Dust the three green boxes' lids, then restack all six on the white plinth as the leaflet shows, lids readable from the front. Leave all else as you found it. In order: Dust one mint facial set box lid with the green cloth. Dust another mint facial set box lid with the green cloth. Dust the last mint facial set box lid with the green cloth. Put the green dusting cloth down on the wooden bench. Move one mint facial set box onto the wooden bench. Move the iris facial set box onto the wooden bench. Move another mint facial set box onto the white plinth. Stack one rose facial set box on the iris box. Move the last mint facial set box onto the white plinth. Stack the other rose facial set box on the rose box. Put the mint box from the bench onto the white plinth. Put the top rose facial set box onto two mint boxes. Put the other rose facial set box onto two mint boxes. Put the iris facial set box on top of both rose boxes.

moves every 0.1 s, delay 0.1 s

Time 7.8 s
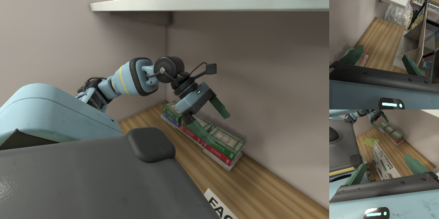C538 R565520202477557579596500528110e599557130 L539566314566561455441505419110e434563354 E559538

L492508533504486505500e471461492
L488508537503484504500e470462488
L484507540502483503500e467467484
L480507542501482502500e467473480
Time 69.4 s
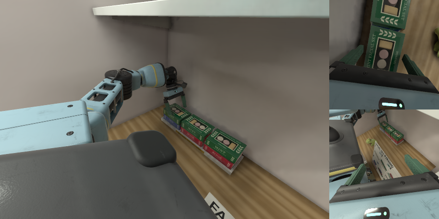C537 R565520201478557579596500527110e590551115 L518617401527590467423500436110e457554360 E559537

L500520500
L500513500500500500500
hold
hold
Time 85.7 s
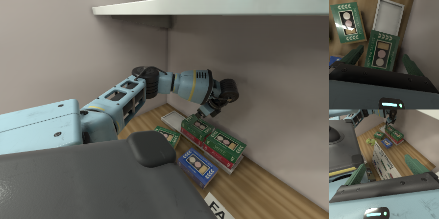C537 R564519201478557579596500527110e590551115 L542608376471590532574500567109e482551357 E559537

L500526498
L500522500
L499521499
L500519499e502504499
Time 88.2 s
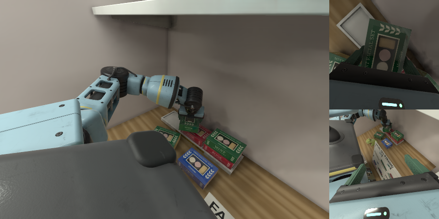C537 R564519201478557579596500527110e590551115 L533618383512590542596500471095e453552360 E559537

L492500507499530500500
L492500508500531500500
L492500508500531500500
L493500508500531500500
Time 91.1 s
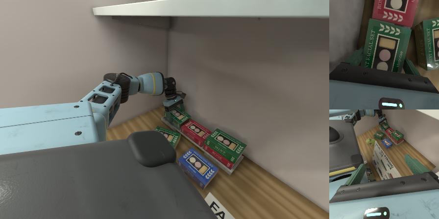C537 R565520201478557579596500527110e590552115 L519630402531592477425509434095e454558359 E559537

L500502497501500500500
L499500495
L499501494499500501500
L500506498494500502500
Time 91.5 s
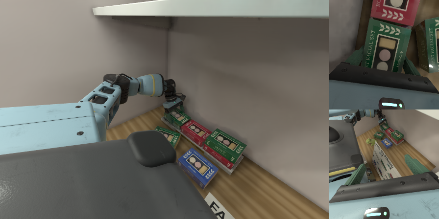C537 R565520201478557579596500527110e590552115 L519632401531592478426509434095e453558359 E559537

L502510500489500502500
L503508500492500501500
hold
L502502499500500501500
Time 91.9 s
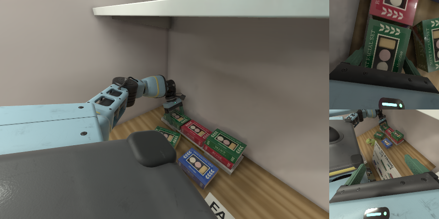C537 R565520201478557579596500527110e590552115 L519634401530590468425501433095e460562359 E559537

hold
hold
L502503499500500501514
hold
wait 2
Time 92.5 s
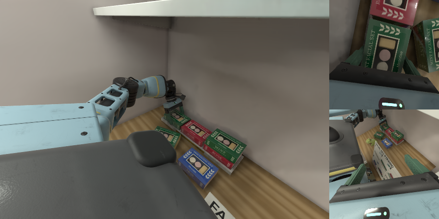C537 R565520201478557579596500527110e590552116 L519634402530590468425501433095e461562359 E559537

hold
hold
hold
hold
L501485499
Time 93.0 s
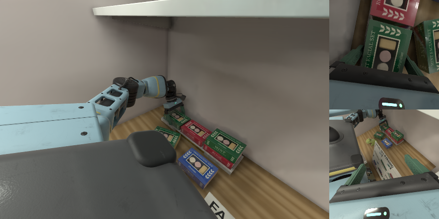C537 R565520201478557579596500527110e590552115 L519634401530590468426501433109e461562359 E559537

L502469497e491482503
L509466489498500499500
L518476479495500497500
L527487470493500495500
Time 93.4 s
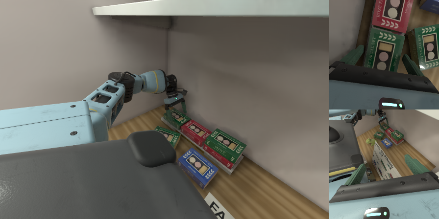C537 R564519201478557579596500527110e590551115 L521625399530590467426500433109e457556360 E559537

L533494464492500494500
L535496460491500493500
L535495460491500493500
L529496466493500494500
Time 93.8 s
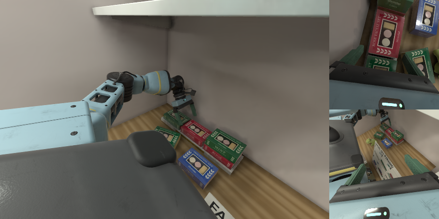C537 R564519201478557579596500527110e590551115 L534621384537582457425500433109e457557359 E559537

L523497473495500496500
L514498484496500497500
L507499492
hold
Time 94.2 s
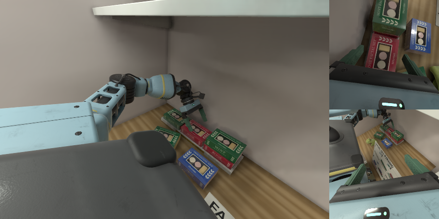C537 R564519201478557579596500527110e590551115 L545619373543576451425499433109e459559359 E559537

hold
hold
L500511498e500500499
L500521497500499499500e502504500
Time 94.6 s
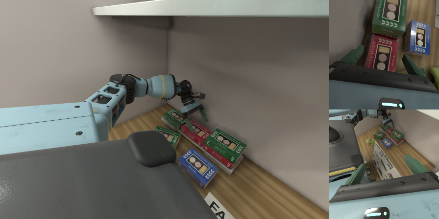C537 R564519201478557579596500527110e590551115 L545619372543575451425499433109e459559359 E559537

L500524497
L500521499
L500520500
L500518500
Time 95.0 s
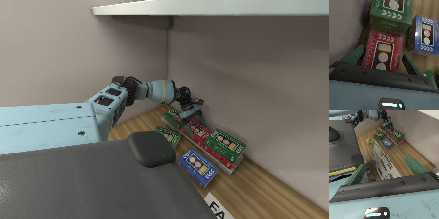C537 R564519201478557579596500527110e590551115 L545628371544575451426500433109e460561359 E559537

L500512500
hold
hold
L500500500500500500474
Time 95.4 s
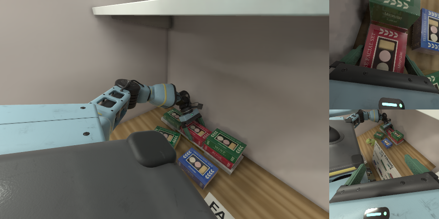C537 R564519201478557579596500527110e590551115 L545633371544575451426500433109e462564359 E559537

L500500500
hold
hold
hold
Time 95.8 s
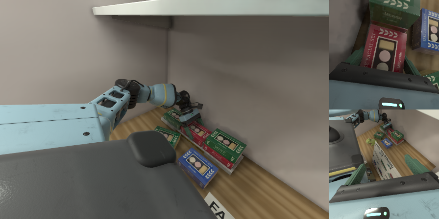C537 R564519201478557579596500527110e590551115 L545633371544575451426500433095e462564359 E559537

hold
L500483500
L500465500
L500455501
L499457499
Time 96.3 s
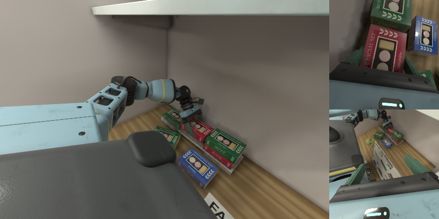C537 R564519201478557579596500527110e590551115 L545624371544575451426500433095e459561359 E559537

L499462495500500500500
L498469489
L496479475
L493489462
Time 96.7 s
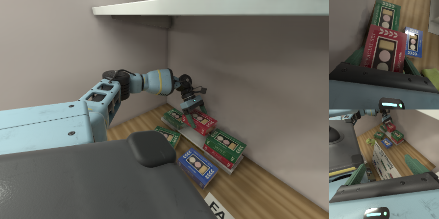C537 R564519201478557579596500527110e590551115 L545609368545575451426500433095e454555359 E559537

L492496454500500500500e478493498
L491498451
L491499449
L491499449
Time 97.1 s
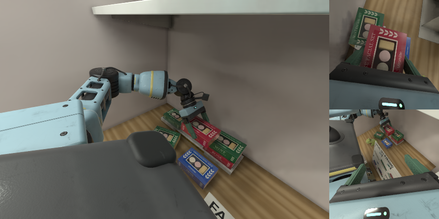C537 R564519201478557579596500527110e590551115 L542607347544575452426500432095e445552358 E559537

L491499451
L492500453
L494504465500500500500
L496506480
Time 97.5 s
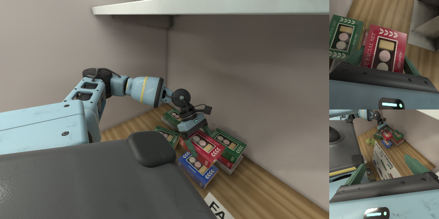C537 R564519201478557579596500527110e590551115 L539607327545575451426500433095e439552357 E559537

L498505492
hold
hold
L500499500
L500501500
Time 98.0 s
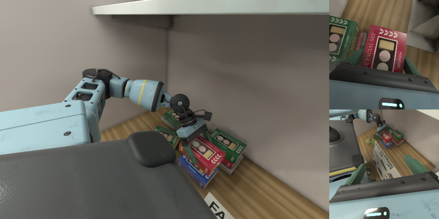C537 R564519201478557579596500527110e590551115 L538609323545575451426500433095e439552357 E559537

L500513500
L500526500
L500532500
L500530500
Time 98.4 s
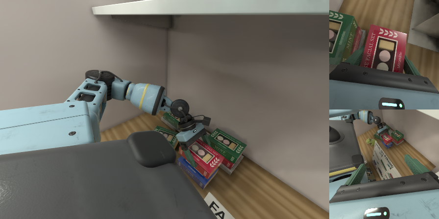C537 R564519201478557579596500527110e590551115 L538616323544575451426500433095e440554357 E559537

L500524500e507504501
L500517500e506501501
L500508500
hold
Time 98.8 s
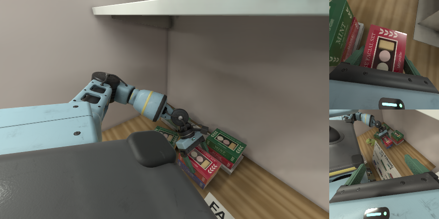C537 R564519201478557579596500527110e590551115 L538626323545575451426500433095e443556358 E559537

hold
L499501500501500500514
hold
hold
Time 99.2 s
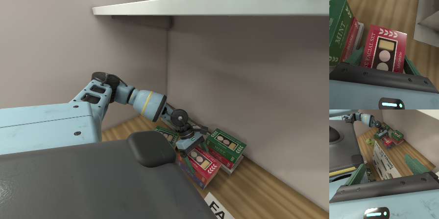C537 R564519201478557579596500527110e590551115 L538626323545575451426500432104e443556358 E559537

hold
hold
hold
L501484500
L502468501
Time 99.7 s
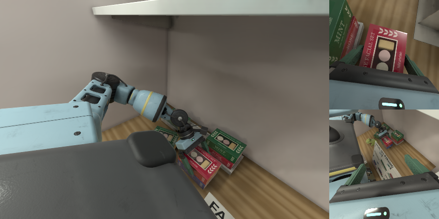C537 R564519201478557579596500527110e590551115 L538626323545575452426501433109e443556358 E559537

L508464505
L516468509
L526473515499500501500
L533477520
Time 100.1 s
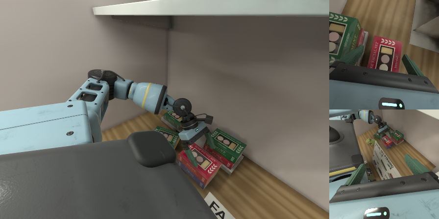C537 R564519201478557579596500527110e590551115 L542613325545575452426501432109e443553358 E559537

L537483522500499500500
L537489522e534496503
L538497522500499500500
L538504522
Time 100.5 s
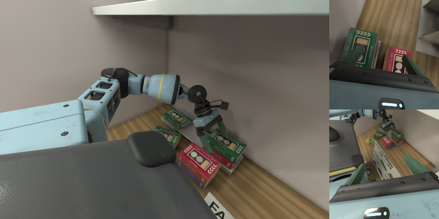C537 R564519201478557579596500527110e590551115 L556605334545575451427499432109e456552360 E559537

L533507519500499500500
L526508515
L516505510
L507502505
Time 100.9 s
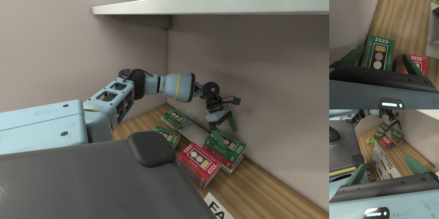C537 R564519201478557579596500527110e590551115 L570607343545575451427499431109e470554359 E559537

hold
L501501500
hold
L500500500
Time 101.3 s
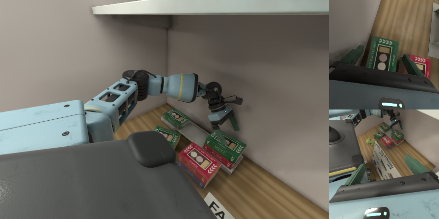C537 R564519201478557579596500527110e590551115 L572607344545575452428499431109e473554359 E559537

hold
hold
L498511499501499500500
L497522498
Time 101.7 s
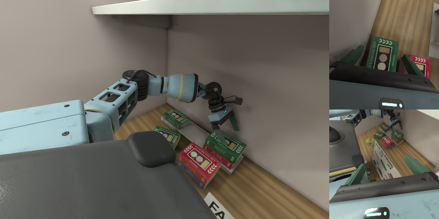C537 R564519201478557579596500527110e590551115 L572608344545575452428500431109e473554359 E559537

L497525498
L499521500
L500520500
L500519500
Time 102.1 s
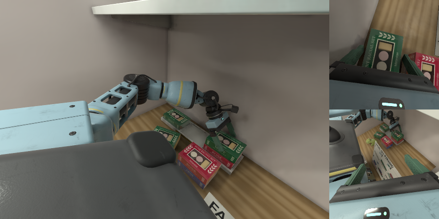C537 R564519201478557579596500527110e590551115 L571618344545576453428500430109e472558358 E559537

L500512500
L500504500
hold
L500500499500500499474
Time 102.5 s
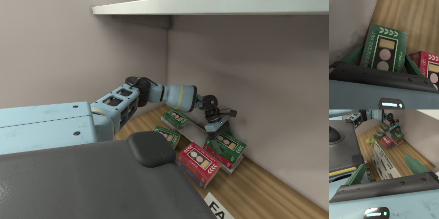C537 R564519201478557579596500527110e590551115 L571622344545576453428500430109e473561358 E559537

L500500500
hold
hold
hold
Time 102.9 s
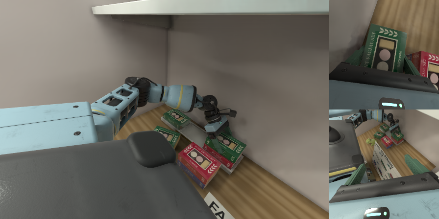C537 R564519201478557579596500527110e590551115 L571622344546575453428500430095e473561358 E559537

hold
L496488505e496491501
L490478511
L480481523500500500500
L470496531499501501500
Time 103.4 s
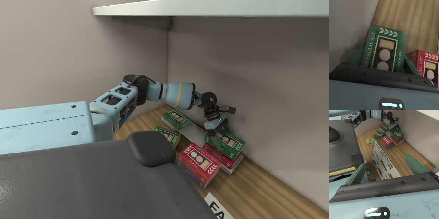C537 R564519201478557579596499527110e590551115 L570618346546575453428501430095e471558359 E559537

L467499537499502500500
L466501537
L466501537500501500500
L468501535500501500500
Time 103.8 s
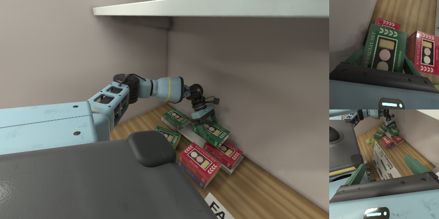C537 R565520201478557579596500527110e590552115 L556617360545575452427500432095e462558359 E559537

L477504526500501500500
L487507515
L495506506
hold
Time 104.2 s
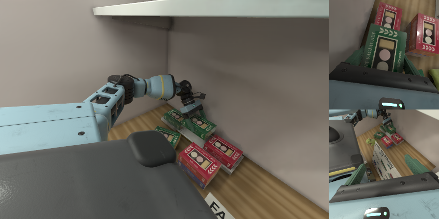C537 R565520201478557579596500527110e590552115 L545619371544575451426500433095e458559359 E559537

L500499499
hold
L500501500501500500500
L500508501503500499500
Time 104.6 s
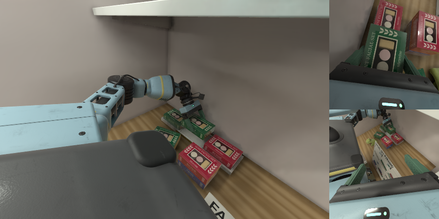C537 R565520201478557579596500527110e590552115 L545619372544575451426500433095e457559359 E559537

L500516501506501498500e498500500
L499520501507501498500
L500519501507500499500
L500516500
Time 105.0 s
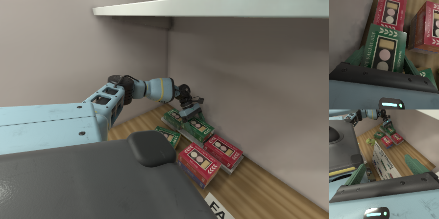C537 R565520201478557579596500527110e590552115 L545625372545578457426506434095e457560359 E559537

L500511500
L500506499
L500502497
L500500495
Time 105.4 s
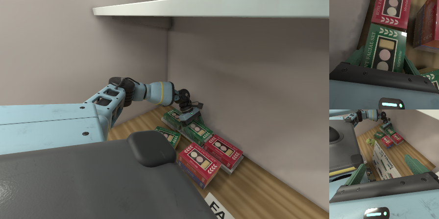C537 R565520201478557579596500527110e590552115 L545631372545579460426509434095e457562359 E559537

L499500495
L500504497494500501500
L501508500489500502500
L501507500491500501500
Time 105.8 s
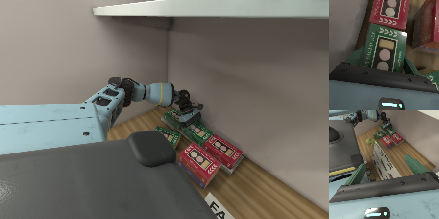C537 R565520201478557579596500527110e590552115 L545632371545578457426506433095e457562359 E559537

hold
hold
hold
L501501499499500500515
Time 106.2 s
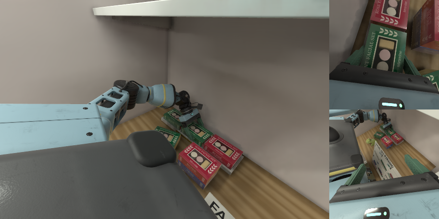C537 R565520201478557579596500527110e590552115 L545633371544576452426501433095e461564359 E559537

hold
L500501500500500500500
hold
hold
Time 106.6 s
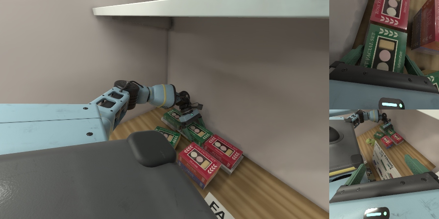C537 R565520201478557579596500527110e590552115 L545634371544575451426500433110e461565358 E559537

L500500500
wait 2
L500483499
L502467497
L510467490
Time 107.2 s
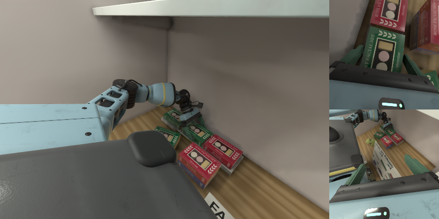C537 R565520201478557579596500527110e590552115 L545629371544575451426500433110e460564359 E559537

L519477480
L528486470e511493501
L533493464
L536496461
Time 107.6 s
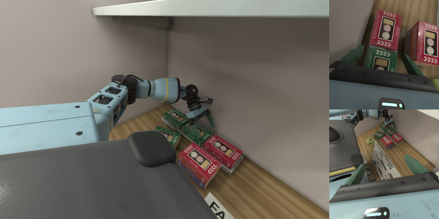C537 R564519201478557579596500527110e590551115 L554620361544575451426500433110e461559359 E559537

L535496463
L529497468
L522497475
L513498485
